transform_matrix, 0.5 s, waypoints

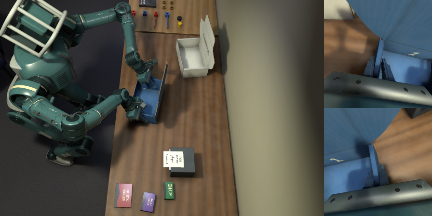R 540 -107 29, 56 -1 -83, -1 -100 0, 9. L 548 107 38, 58 -4 -82, -1 -100 3, 20. Base. Camera 679 -853 1374, -4 52 -85, 98 18 6
right matrix: 0.827 -0.015 0.562 0.540 -0.013 -1.000 -0.007 -0.107 0.562 -0.002 -0.827 0.029; gripper: 0.009
left matrix: 0.818 -0.014 0.575 0.548 0.008 -0.999 -0.035 0.107 0.575 0.033 -0.817 0.038; gripper: 0.020
base: 0.000 0.000 0.000

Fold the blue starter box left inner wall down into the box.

right matrix: 0.828 -0.020 0.560 0.541 -0.017 -1.000 -0.011 -0.108 0.560 0.000 -0.828 0.029; gripper: 0.008
left matrix: 0.824 -0.019 0.566 0.547 -0.014 -1.000 -0.013 0.112 0.566 0.002 -0.824 0.032; gripper: 0.008
